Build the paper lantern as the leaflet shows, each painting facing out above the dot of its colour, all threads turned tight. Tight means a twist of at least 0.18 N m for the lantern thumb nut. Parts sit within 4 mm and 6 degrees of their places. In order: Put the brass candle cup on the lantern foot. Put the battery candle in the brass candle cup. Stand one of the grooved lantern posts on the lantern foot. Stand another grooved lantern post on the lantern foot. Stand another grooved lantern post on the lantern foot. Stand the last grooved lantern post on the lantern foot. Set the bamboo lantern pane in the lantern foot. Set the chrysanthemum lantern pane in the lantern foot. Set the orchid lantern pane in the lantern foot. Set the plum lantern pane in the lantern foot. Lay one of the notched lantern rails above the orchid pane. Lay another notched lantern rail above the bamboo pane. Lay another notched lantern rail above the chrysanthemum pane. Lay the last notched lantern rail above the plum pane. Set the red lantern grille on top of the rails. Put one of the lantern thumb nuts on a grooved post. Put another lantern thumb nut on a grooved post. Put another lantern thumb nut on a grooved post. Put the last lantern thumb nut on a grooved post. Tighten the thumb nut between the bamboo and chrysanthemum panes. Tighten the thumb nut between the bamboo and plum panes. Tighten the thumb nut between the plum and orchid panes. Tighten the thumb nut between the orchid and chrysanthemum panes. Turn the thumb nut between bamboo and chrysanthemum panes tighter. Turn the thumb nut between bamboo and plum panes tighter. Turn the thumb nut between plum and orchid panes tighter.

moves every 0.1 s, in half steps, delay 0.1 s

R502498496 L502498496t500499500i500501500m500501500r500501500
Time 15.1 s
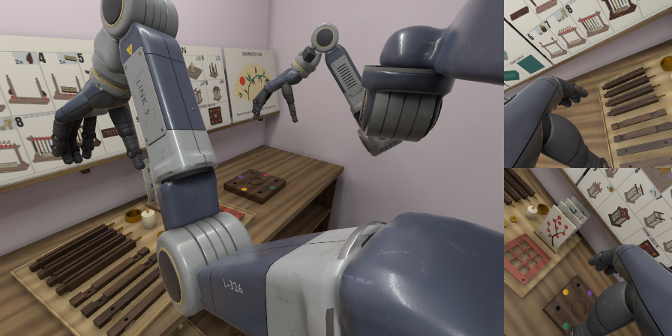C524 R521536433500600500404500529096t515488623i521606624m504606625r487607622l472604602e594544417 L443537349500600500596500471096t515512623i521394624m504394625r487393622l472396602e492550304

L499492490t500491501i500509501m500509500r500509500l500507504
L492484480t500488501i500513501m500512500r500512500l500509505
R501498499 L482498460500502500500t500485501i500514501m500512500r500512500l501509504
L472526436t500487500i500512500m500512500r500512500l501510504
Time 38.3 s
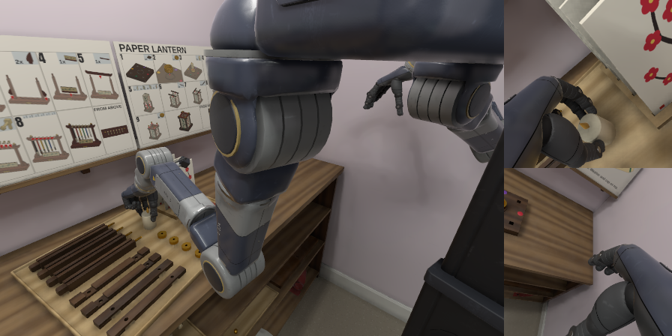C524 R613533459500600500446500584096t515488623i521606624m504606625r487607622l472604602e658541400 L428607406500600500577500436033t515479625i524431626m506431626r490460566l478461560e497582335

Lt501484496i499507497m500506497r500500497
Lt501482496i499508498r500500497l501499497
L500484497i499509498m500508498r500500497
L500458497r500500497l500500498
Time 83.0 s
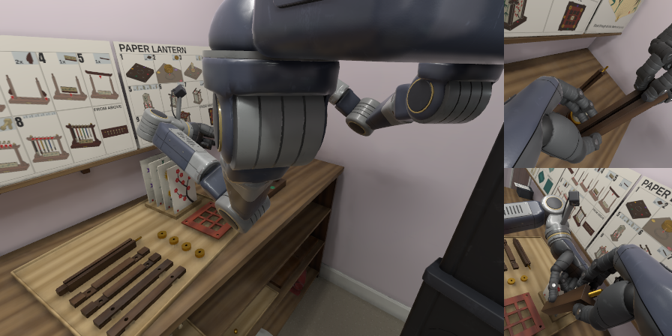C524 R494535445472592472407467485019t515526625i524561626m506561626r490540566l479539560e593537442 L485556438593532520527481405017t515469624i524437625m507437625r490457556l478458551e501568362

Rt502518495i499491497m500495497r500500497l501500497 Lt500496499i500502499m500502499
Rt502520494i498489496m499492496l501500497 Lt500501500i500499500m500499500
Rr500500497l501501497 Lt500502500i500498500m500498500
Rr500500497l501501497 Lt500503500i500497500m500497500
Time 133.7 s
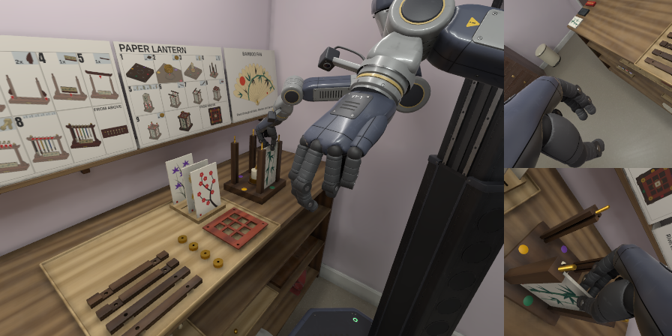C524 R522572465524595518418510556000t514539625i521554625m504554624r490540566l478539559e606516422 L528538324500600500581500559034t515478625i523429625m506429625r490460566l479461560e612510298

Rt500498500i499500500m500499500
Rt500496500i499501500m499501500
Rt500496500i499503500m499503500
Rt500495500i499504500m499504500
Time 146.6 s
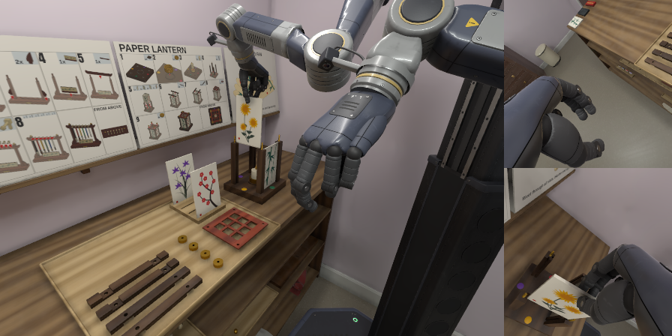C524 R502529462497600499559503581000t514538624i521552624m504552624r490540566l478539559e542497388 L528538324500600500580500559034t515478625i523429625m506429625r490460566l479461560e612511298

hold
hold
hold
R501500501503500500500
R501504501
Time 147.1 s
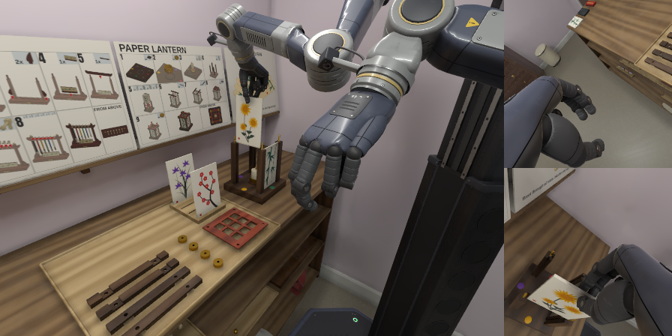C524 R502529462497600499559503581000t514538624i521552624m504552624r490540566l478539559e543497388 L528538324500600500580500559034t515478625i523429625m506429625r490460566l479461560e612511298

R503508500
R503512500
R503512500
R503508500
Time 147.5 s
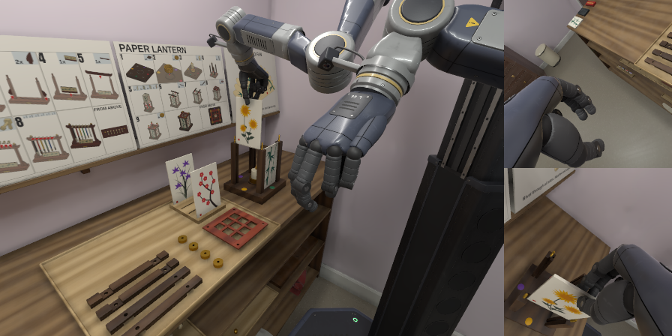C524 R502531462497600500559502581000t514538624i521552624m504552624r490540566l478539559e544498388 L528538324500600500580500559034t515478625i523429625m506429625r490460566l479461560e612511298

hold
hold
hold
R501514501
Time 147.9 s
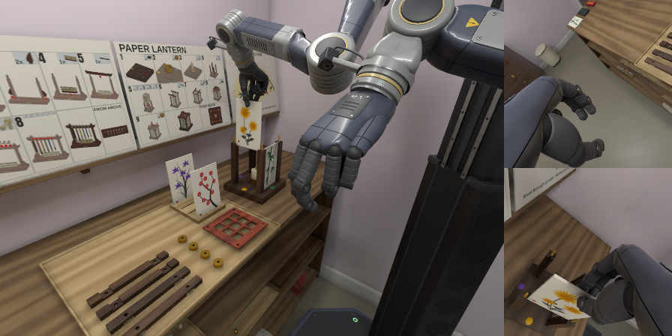C524 R502532462497600500559502581000t514538624i521552624m504552624r490540566l478539559e544499388 L528538324500600500580500559034t515478625i523429625m506429625r490460566l479461560e612511298

R501532501
R504550502e511508503
R504562502
R503568500
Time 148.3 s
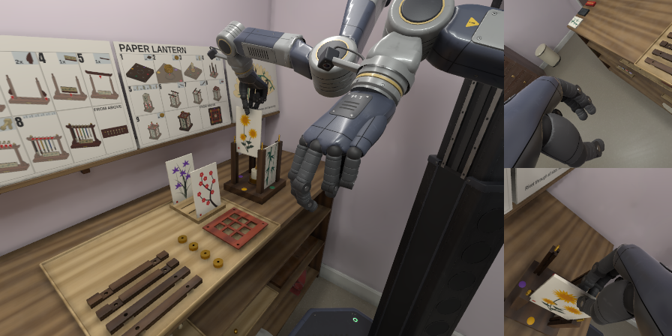C524 R502540462497600500559502581000t514538624i521552624m504552624r490540566l478539559e546500389 L528538324500600500580500559034t515478625i523429625m506429625r490460566l479461560e612511297

R503570500497502500500
R503568500
R501568501
R501568501
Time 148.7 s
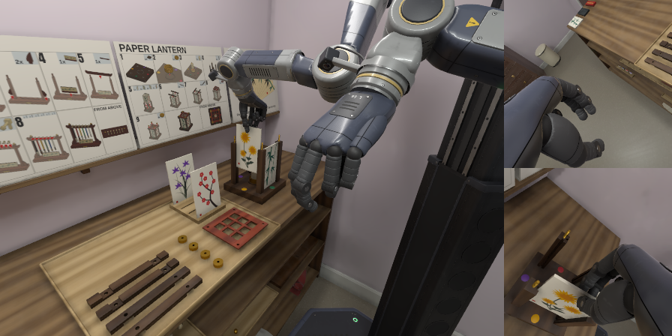C524 R502556462497600499559502581000t514538624i521552624m504552624r490540566l478539559e549504391 L528538324500600500581500559034t515478625i523429625m506429625r490460566l479461560e612510297

R503566500
R503554500
R503540500
R503526500e497500503
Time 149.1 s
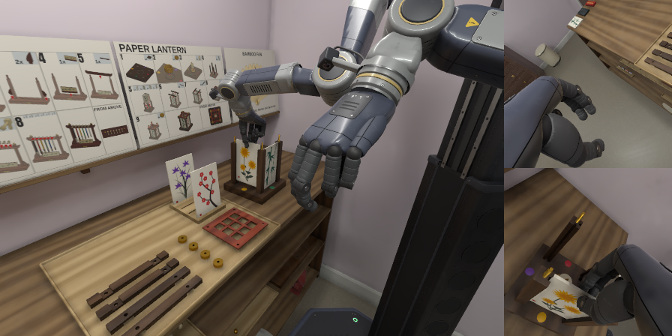C524 R502570462497600499559502581000t514538624i521552624m504552624r490540566l478539559e551507395 L528538324500600500580500559034t515478625i523429625m506429625r490460566l479461560e612510297

R501516501
R500508500
hold
hold
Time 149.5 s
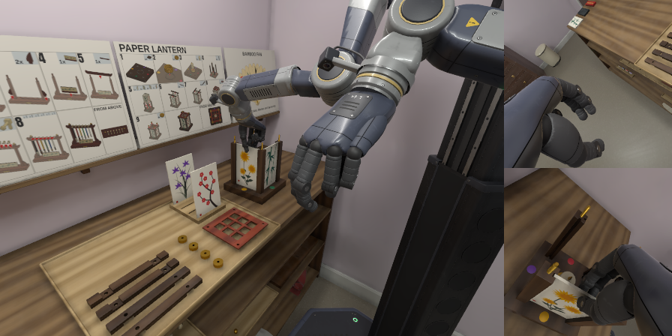C524 R502572462497600499559502580000t514538624i521552624m504552624r490540566l478539559e551507395 L528538324500600500581500559034t515478625i523429625m506429625r490460566l479461560e612510297

Rt500506498i500500499m500499500
Rt499500500i500499500m500499500
Rt500498500i500501500m500501500
Rt500497500i500502500m500503500
Rt500497500i500504500m500504500
Rt501496500i500506500m500505500
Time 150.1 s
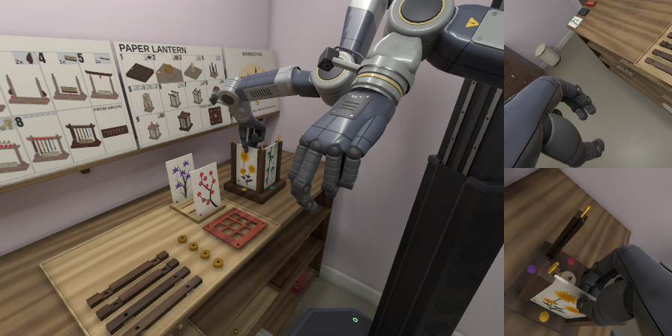C524 R502572462497600499559503581004t514535624i521554624m504554624r490540566l478539559e551507395 L528538324500600500580500559034t515478625i523429625m506429625r490460566l479461560e612511297

Ri501506501m501505501
Ri502505501m501504501
Rm501503501
hold
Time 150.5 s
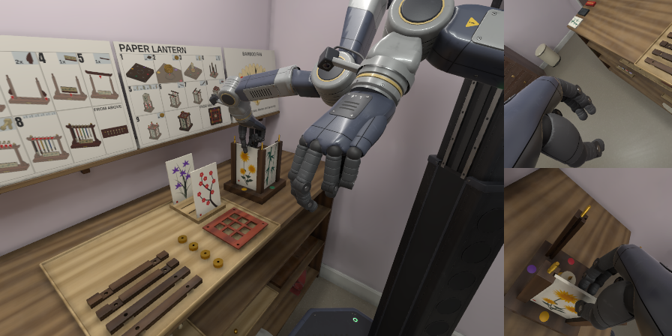C524 R502573462497600499559503581014t514532624i522560625m505560625r490540566l478539559e551507395 L528538324500600500580500559034t515478625i523429625m506429625r490460566l479461560e612510297

Ri501501500m501501500
Rm501501500
R501484501
R500458500500498500500
R489448497501490499500
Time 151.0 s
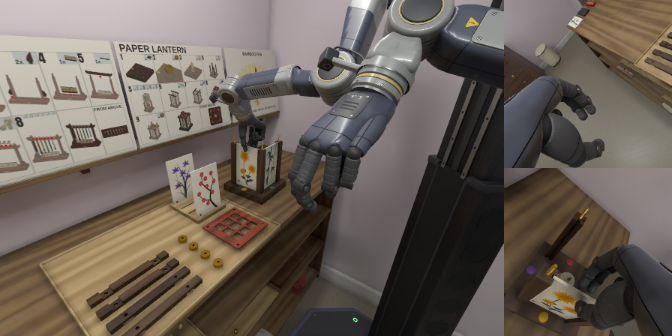C524 R502570462497600499559502581016t515531624i524562625m506562625r490540566l478539559e551507395 L528538324500600500580500559034t515478625i523429625m506429625r490460566l479461560e612510297

R471456489504476496500
R457472485505466493500
R453486484506464492500
R454492485506464492500
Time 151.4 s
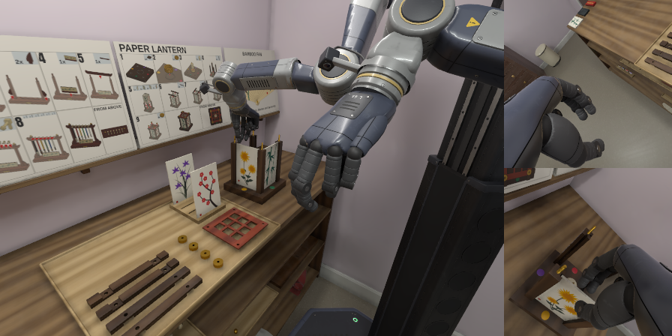C524 R493562460502600502540497592016t515531624i524562625m506562625r490540566l478539559e550506394 L528538324500600500580500559034t515478625i523429625m506429625r490460566l479461560e612510297

R453496484505464493500
R454496485506464495500e493496498
R455494484506464495500
R454494482505464493500
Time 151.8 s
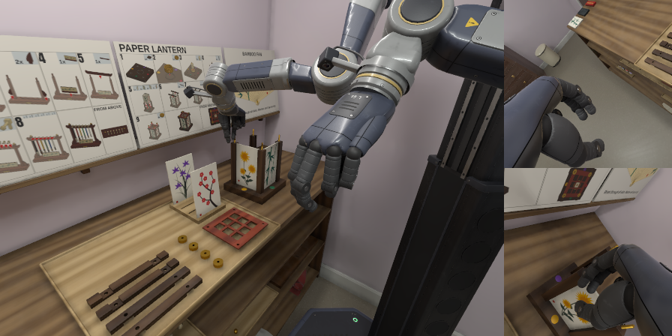C524 R483561456506600508513492599016t515531624i524562625m506562625r490540566l478539559e549505394 L528538324500600500580500559034t515478625i523429625m506429625r490460566l479461560e612511297

R453496484505466493500
R454496485506466495500
R457498485507464493500
R455500484507464493500
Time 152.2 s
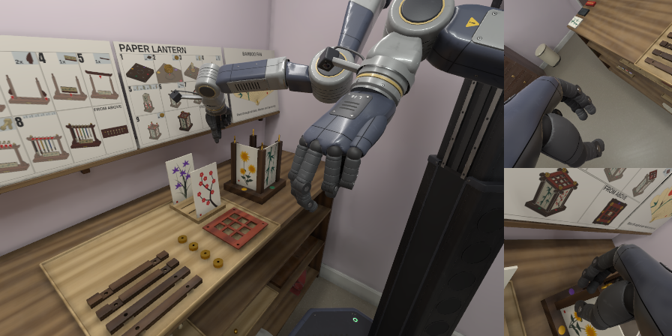C524 R474560453509599513489488599016t515531624i524562625m506562625r490540566l478539559e547505395 L528538324500600500581500559034t515478625i523429625m506429625r490460566l479461560e612511297

R455502484505464493500
R454504485505464493500
R454504485505464493500
R455504484506464495500
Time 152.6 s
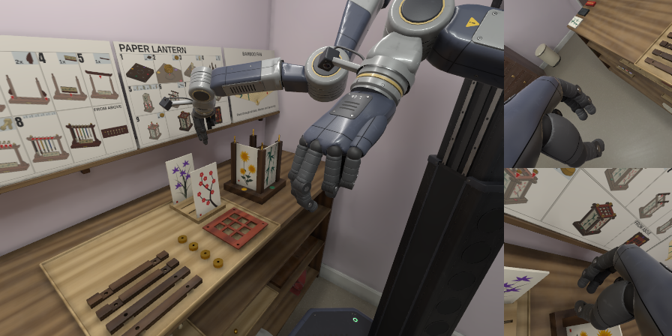C524 R463561450511597520462485591016t515531624i524562625m506562625r490540566l478539559e545505397 L528538324500600500581500559034t515478625i523429625m506429625r490460566l479461560e612510297

R455504484506464495500e486492502
R455504484505464493500
R455504484505464493500
R457510485504466496500
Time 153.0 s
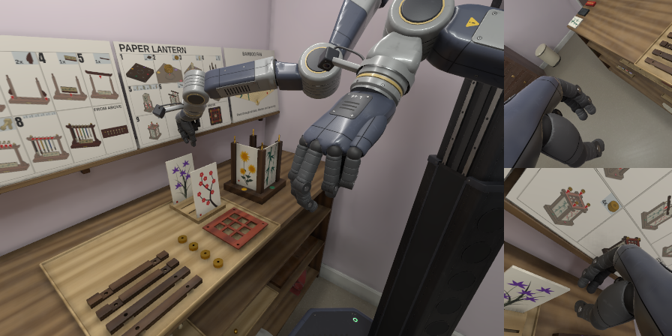C524 R453562447510596527437485577016t515531624i524562625m506562625r490540566l478539559e542503398 L528538324500600500580500559034t515478625i523429625m506429625r490460566l479461560e612510297

R460518485504468496500
R471528489503474494500
R486538497
R497534500500496500500
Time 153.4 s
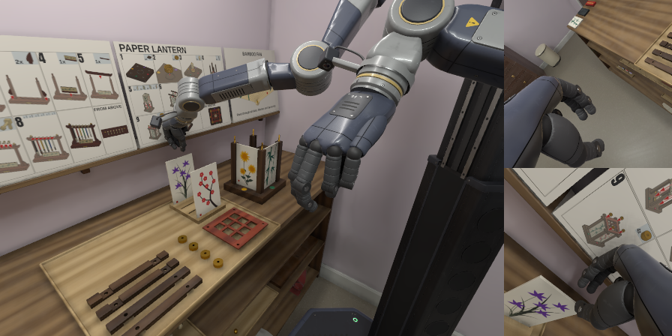C524 R445567444508595531422486561016t515531624i524562625m506562625r490540566l478539559e538502401 L528538324500600500581500559034t515478625i523429625m506429625r490460566l479461560e612510297

hold
hold
R503498500
hold
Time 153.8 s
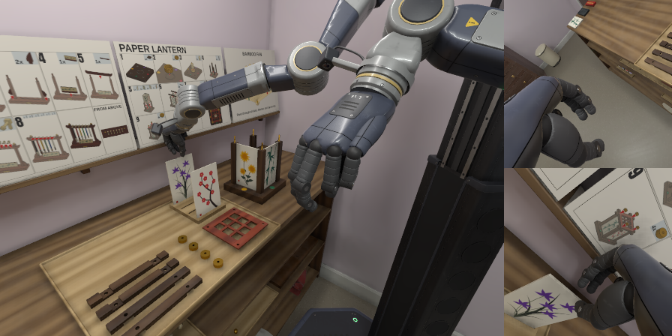C524 R444571444508595532422486561016t515531624i524562625m506562625r490540566l478539559e536502403 L528538324500600500581500559034t515478625i523429625m506429625r490460566l479461560e612510297

hold
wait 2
R501496501
hold
hold
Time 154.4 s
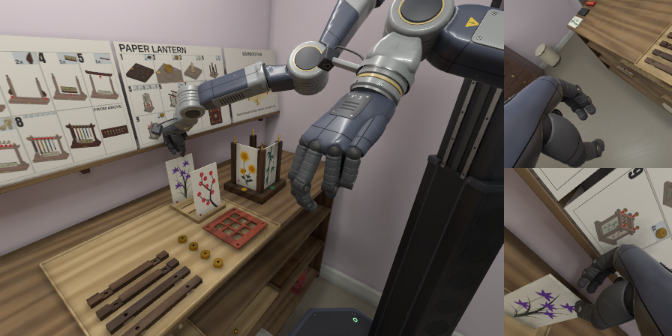C524 R444570444508595532422486561016t515531624i524562625m506562625r490540566l478539559e536502403 L528538324500600500580500559034t515478625i523429625m506429625r490460566l479461560e612510297

hold
Re498494491
Re492484480
Re488476475
Re485474478
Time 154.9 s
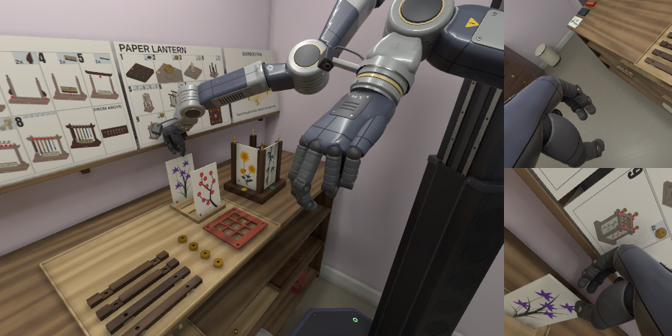C524 R444570444508595531422486561016t515531624i524562625m506562625r490540566l478539559e536501401 L528538324500600500580500559034t515478625i523429625m506429625r490460566l479461560e612511297

R503498500e485474478
Re482472481
Re482470484
Re482470486
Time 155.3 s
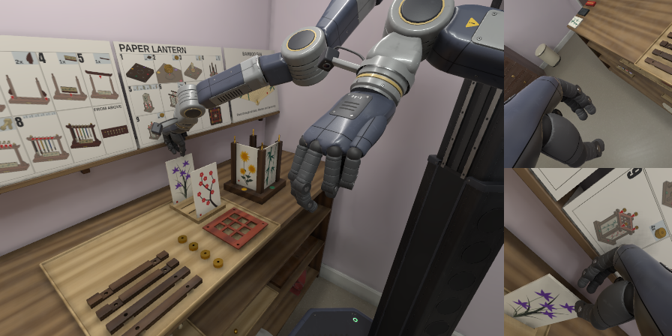C524 R444570444508595531422486561016t515531624i524562625m506562625r490540566l478539559e532495396 L528538324500600500580500559034t515478625i523429625m506429625r490460566l479461560e612511297

Re482472489
Re479472492
Re479470495
Re479470498
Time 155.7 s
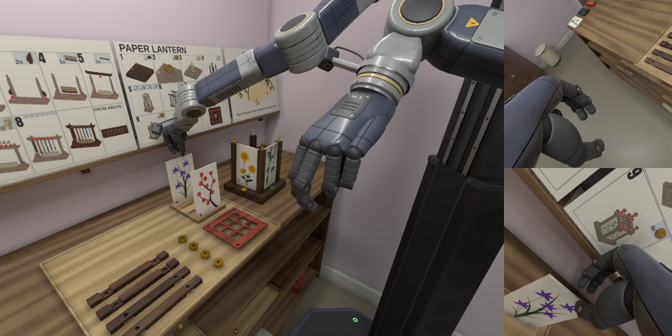C524 R444570444508595531422486561016t515531624i524562625m506562625r490540566l478539559e528488393 L528538324500600500581500559034t515478625i523429625m506429625r490460566l479461560e612510297

Re480474499
hold
hold
hold
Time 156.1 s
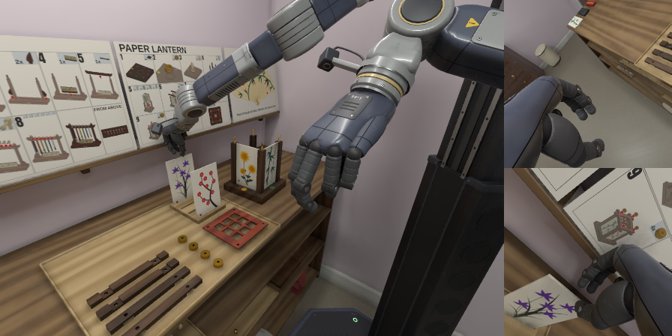C524 R444570444508595531422486561016t515531624i524562625m506562625r490540566l478539559e525483393 L528538324500600500581500559034t515478625i523429625m506429625r490460566l479461560e612511297

R504510499503500503500t501501500
R507522496506500503500t501505499i500498500m500498500r500500499l501500499
R506528497t501500500i500499500m500501500r500501500l501500500
R503528500t500499500m500499500r500501500
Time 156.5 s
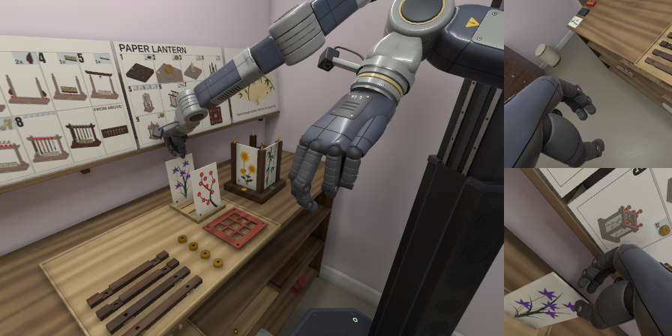C524 R445573444507594533422484560014t515533624i524562625m506562625r490540566l479539559e527486394 L528538324500600500580500559034t515478625i523429625m506429625r490460566l479461560e612511297

R503522503r500500501l500500501e505524526
R504516502m500499500
hold
R501500499
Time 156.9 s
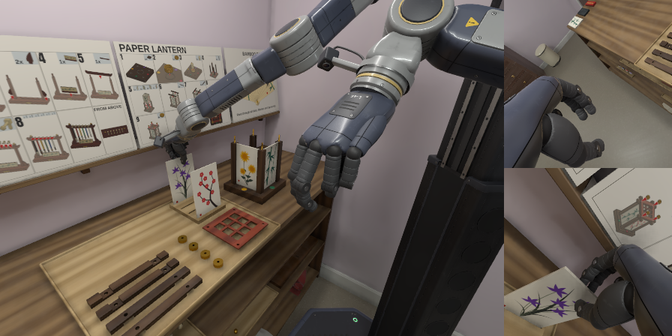C524 R445578444507594534422484560014t515532624i524561625m506561625r490540566l479539560e528491398 L528538324500600500580500559034t515478625i523429625m506429625r490460566l479461560e612510297

R501498499
hold
Rt500506501i498496500m498496501
Rt500507500m498495500
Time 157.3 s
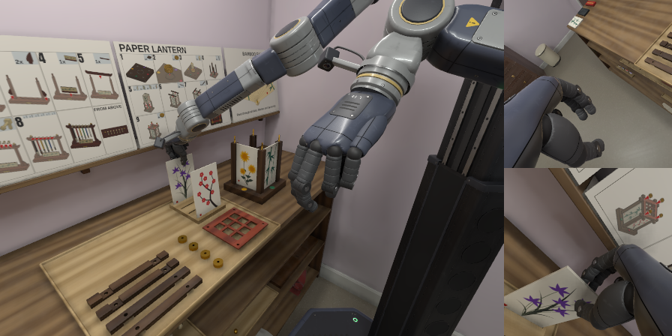C524 R445578443506594534422484560014t515532624i524561625m506561625r490540567l479539560e528491399 L528538324500600500581500559034t515478625i523429625m506429625r490460566l479461560e612510297

Rt501508499m499494499
Ri499495499m499494498
Rt500504499i499495499m499494498
Rt500506499m499493497
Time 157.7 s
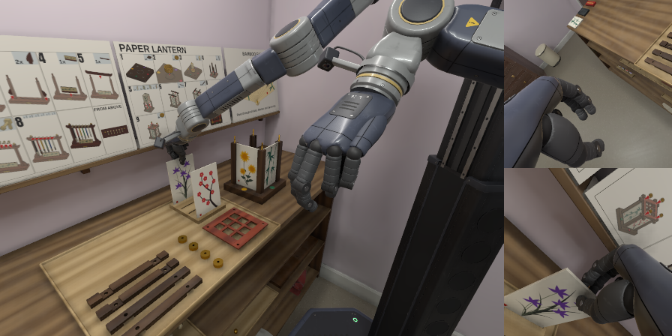C524 R445578443507594534422484560002t516538624i521555625m504556625r490540567l479539560e528491398 L528538324500600500580500559034t515478625i523429625m506429625r490460566l479461560e612510297

Rt500509498i499496499m500492496
Rt501512497i499494498m501492496
Rt502515496i500493498
Rt502516495i500492497
Rt502515495
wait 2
R501472501e507494480
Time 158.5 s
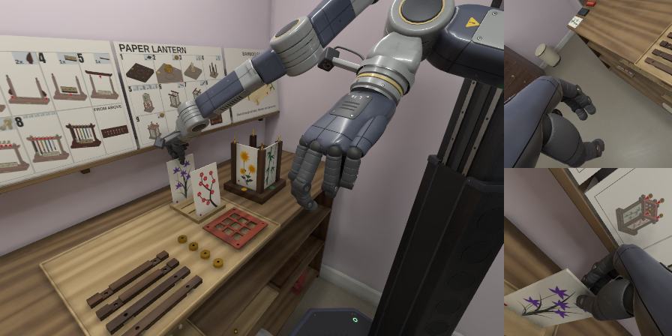C524 R445578443507594534422484560000t515539625i521553625m503555625r490540567l479539560e528491398 L528538324500600500580500559034t515478625i523429625m506429625r490460566l479461560e612510297

R503442503500502500500e512482459
R510420502500512503500e508464447
R524416505499522501500e504454448
R531432507499530501500t499504497i499498499m501499499e500460462
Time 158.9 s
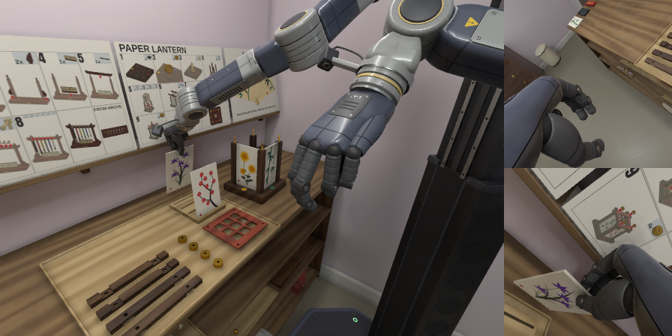C524 R445568444507594533424483563000t516539625i521553625m504553624r490540567l479539560e529487391 L528538324500600500580500559034t515478625i523429625m506429625r490460566l479461560e612510297

R535452509497536503500t498503497
R535464511497538503500t498503497
R533466513496538501500t499508496i500497498m501497498
R533466513496538501500t500512496i501496498
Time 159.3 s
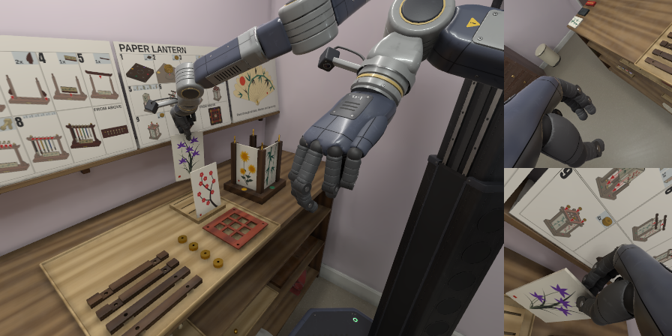C524 R453556445513595529443484580001t515537624i520553625m504553624r490540567l479539560e529480384 L528538324500600500580500559034t515478625i523429625m506429625r490460566l479461560e612511297

R538466512497536503500t500511498i501495498m500496498
R536466510499536501500e489474497
R536466510497538500500
R535466511497538503500
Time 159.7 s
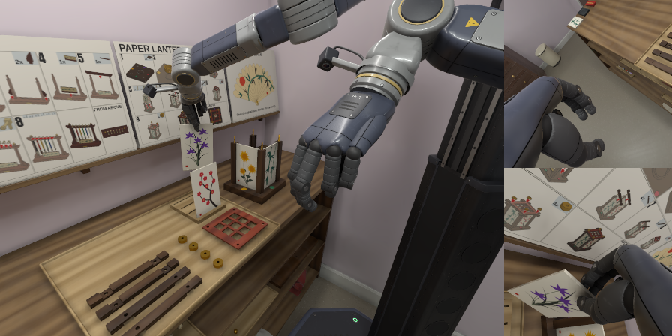C524 R460549447518596522468485593000t515539624i522553624m505553624r490540567l479539560e528475382 L528538324500600500580500559034t515478625i523429625m506429625r490460566l479461560e612511297

R536466513497538503500
R536466513496536501500
R536466513496536501500e483472505
R535468511497538503500e483472508
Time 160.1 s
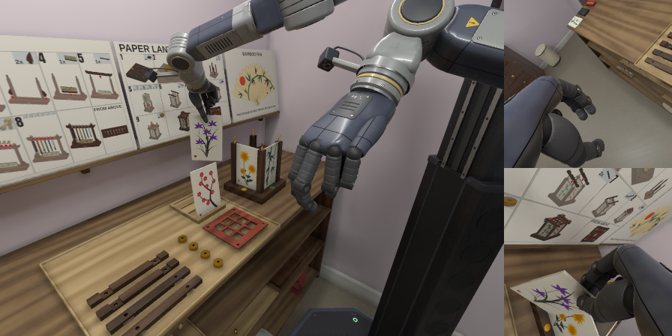C524 R468542449522597513496487599000t515539624i522553624m505553624r490540567l479539560e526470382 L528538324500600500581500559034t515478625i523429625m506429625r490460566l479461560e612510297

R535466511497538503500e485478508
R538466512497536503500e484474506
R538466512496538501500
R536468510496538501500
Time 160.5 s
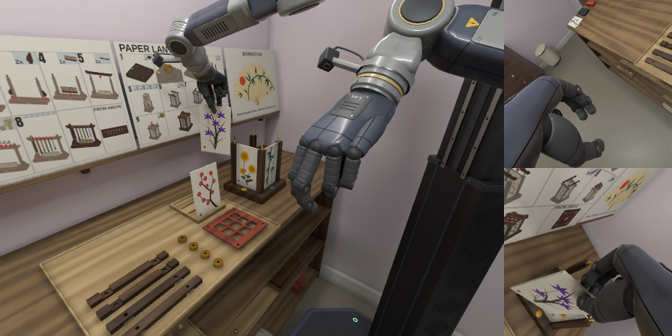C524 R475535451522597505524490597000t515539624i522553624m505553624r490540567l479539560e523464383 L528538324500600500581500559034t515478625i523429625m506429625r490460566l479461560e612510297

R536468513497536503500
R535470514497536503500
R533472516496538501500
R528476518496538501500e476474527
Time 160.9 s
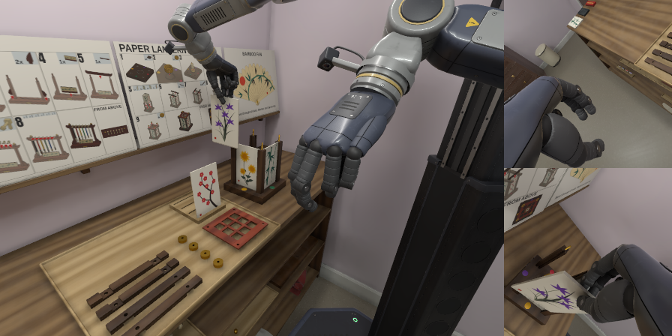C524 R483528453520598496550493586000t515539625i522553624m505553624r490540567l479539560e520460385 L528538324500600500580500559034t515478625i523429625m506429625r490460566l479461560e612511297

R522480521497536503500
R519486523497536503500e474480537
R516490526496538501500e471478548
R513492526496538501500e474482548
